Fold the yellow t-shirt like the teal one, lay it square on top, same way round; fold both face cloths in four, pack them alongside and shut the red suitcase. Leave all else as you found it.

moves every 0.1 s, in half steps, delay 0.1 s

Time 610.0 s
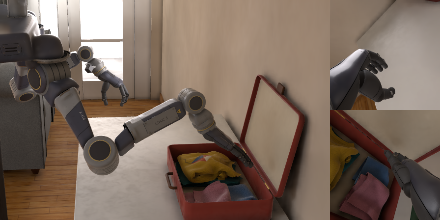C521 R541685607489599498599511512030t556603574i527644597m504653602r483644598l460623585e456662573 L451689760500600500400500503050t514485624i521421625m504420625r487421621l472418609e358675759

R472522495501500490500
R473524497501500490500t501500500
R475526498502500488500
R478526497502500488500
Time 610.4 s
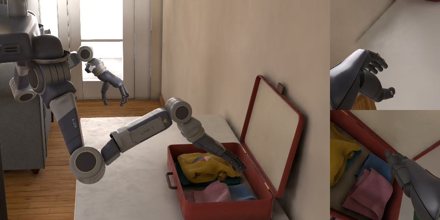C521 R535691607498600500599502512029t556604574i527644597m504653602r483644598l460623585e443672574 L451689760500600500400500503050t514485624i521421625m504420625r487421621l472418609e358675759

R478526497500500489500t501499500e454528509
R480526497500500489500t500499500
R482526496501500490500t499500500
R484528497503500492500
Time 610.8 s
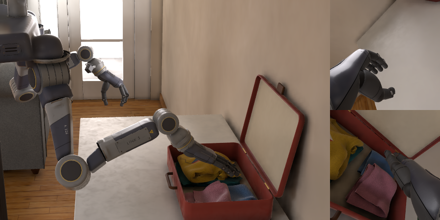C521 R531697606507600500599493512030t556603574i527644597m504653602r483644598l460623585e433678578 L451689760500600500400500503050t514485624i521421625m504420625r487421621l472418609e358675760

R486530497502500494500
R488532498499500496500
R488532498499500496500
R491532497
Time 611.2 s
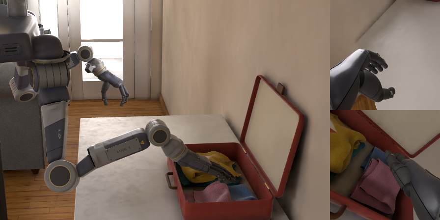C521 R529704606512599501599488512030t555604574i527644597m504653602r483644598l460623585e426683583 L451689760500600500400500503050t514485624i521421625m504420625r487421621l472418609e358675760

R492532499501500498500
R494532498501500498500
R498530499e486508510
R498528499e492504506
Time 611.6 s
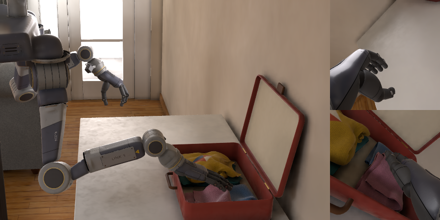C521 R528711605513599502598487512030t555604574i527644597m504653602r483644598l460623585e422686587 L451689760500600500400500503050t514485624i521421625m504420625r487421621l472418609e358675760

R498522499e494504506
R498514499e495504507
R498508499e497502503
Re498500499
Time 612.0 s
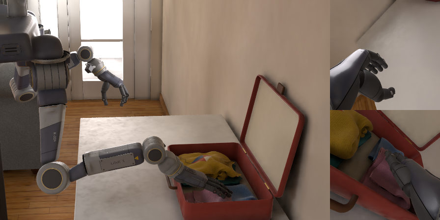C521 R528715605513599502598487512030t555604574i527644597m504653602r483644598l460623585e421686588 L451689760500600500400500503050t514485624i521421625m504420625r487421621l472418609e358675760

hold
hold
hold
R498488499
R498474499501498498500
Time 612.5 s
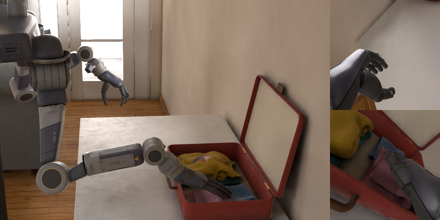C521 R528715605513599502598487512030t555604574i527644597m504653602r483644598l460623585e421686588 L451689760500600500400500503050t514485624i521421625m504420625r487421621l472418609e358675760

R500462500501496498500
R498456499500494500500
R499458502501486498500
R500468506501478496500
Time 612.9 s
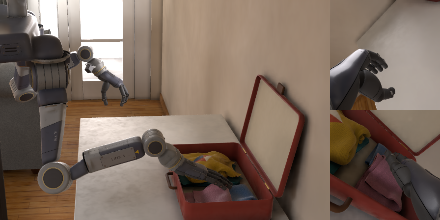C521 R528707605514599502598486516030t555604574i527644597m504653602r483644598l460623585e423685585 L451689760500600500400500503050t514485624i521421625m504420625r487421621l472418609e358675760

R500474511502474494500
R502476518505472493500e508482471
R504480525505472493500
R505482527505472493500
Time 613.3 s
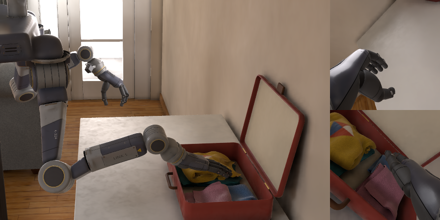C521 R529701610518598508591480538030t555604574i527644597m504653602r483644598l460623585e425680578 L451689760500600500400500503050t514485624i521421625m504420625r487421621l472418609e358675760

R506484532504472495500
R506486536502472494500
R505492535503472492500
R505494534505472493500
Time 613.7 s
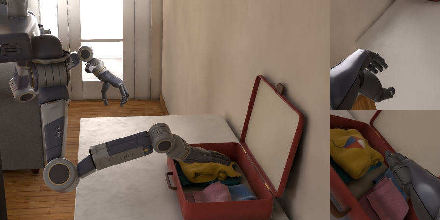C521 R530699617520597513581476554030t555604574i527644597m504653602r483644598l460623585e429678575 L451689760500600500400500503050t514485624i521421625m504420625r487421621l472418609e358675760

R504496531505472493500
R505496529504470495500
R505500529505470498500
R502502530505472498500
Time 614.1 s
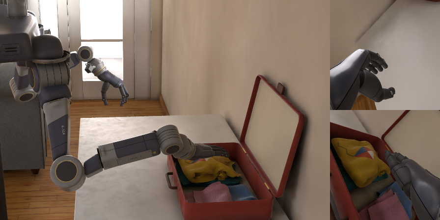C521 R532698624520596521566471570030t555604574i527644597m504653602r483644598l460623585e434676574 L451689760500600500400500503050t514485624i521421625m504420625r487421621l472418609e358675760

R502502530505472498500
R502502530505472498500e534484499
R502504530507472498500e536484500
R502506530507472498500
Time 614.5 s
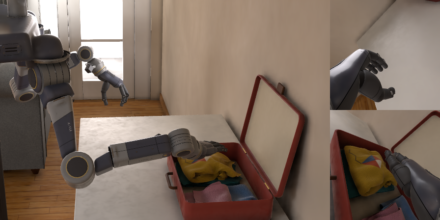C521 R533699632515594529546467582030t555604574i527644597m504653602r483644598l460623585e443672574 L451689760500600500400500503050t514485624i521421625m504420625r487421621l472418609e358675760

R503506533505472498500
R503508533505472498500
R503510535505470498500
R501512534505472498500
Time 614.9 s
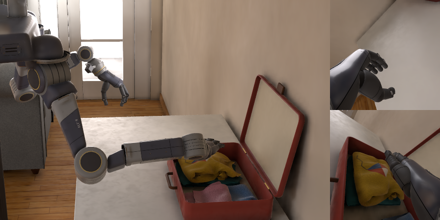C521 R534701640509593536526463589030t555604574i527644597m504653602r483644598l460623585e452669577 L451689760500600500400500503050t514485624i521421625m504420625r487421621l472418609e358675760

R500512530503474497500
R500512525503478497500
R501510522503484497500
R501506515503490499500
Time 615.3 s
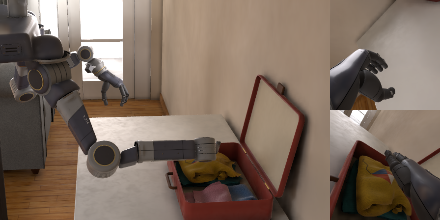C521 R534703645505592540512460591030t555604574i527644597m504653602r483644598l460623585e457668581 L451689760500600500400500503050t514485624i521421625m504420625r487421621l472418609e358675760

R498504506502494501500
R497500501
hold
hold
R498502499498500499500
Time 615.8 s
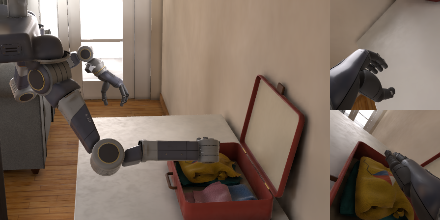C521 R534704647504591541508459591030t555604574i527644597m504653602r483644598l460623585e460667583 L451689760500600500400500503050t514485624i521421625m504420625r487421621l472418609e358675760

R498506499
R497508501
R497510501498498499500
R497514501496498501500
